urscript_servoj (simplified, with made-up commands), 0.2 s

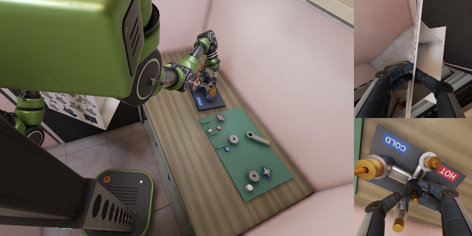R joints 24 44 51 -40 -103 -81, 616 -529 964, -1 0 -100, 63 78 0, 19, tips 0 -18 144, 12 18 146, -12 19 146. L joints -8 -4 142 -5 -103 160, 406 223 1072, -4 29 -96, 94 -32 -13, 0, tips 0 7 144, 12 -6 146, -12 -7 146. Torso joints 702. Base. Camera -175 -321 1671, 56 -4 -82, 5 -100 8
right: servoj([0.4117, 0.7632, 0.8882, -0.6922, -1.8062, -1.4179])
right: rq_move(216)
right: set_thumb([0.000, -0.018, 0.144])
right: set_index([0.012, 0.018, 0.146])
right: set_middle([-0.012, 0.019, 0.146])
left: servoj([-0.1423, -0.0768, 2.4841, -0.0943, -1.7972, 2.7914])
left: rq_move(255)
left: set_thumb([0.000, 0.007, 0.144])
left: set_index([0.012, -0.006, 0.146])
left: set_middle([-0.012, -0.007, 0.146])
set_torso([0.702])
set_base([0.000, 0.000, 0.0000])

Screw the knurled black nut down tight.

right: servoj([0.4219, 0.8303, 0.7675, -0.6441, -1.9000, -1.2076])
right: rq_move(246)
right: set_thumb([0.000, 0.010, 0.129])
right: set_index([0.012, -0.006, 0.135])
right: set_middle([-0.012, -0.005, 0.136])
left: servoj([-0.1433, -0.0764, 2.4870, -0.0951, -1.7993, 2.7917])
left: set_thumb([0.000, -0.017, 0.130])
left: set_index([0.012, 0.017, 0.132])
left: set_middle([-0.012, 0.017, 0.132])
set_base([0.000, 0.000, -0.0001])
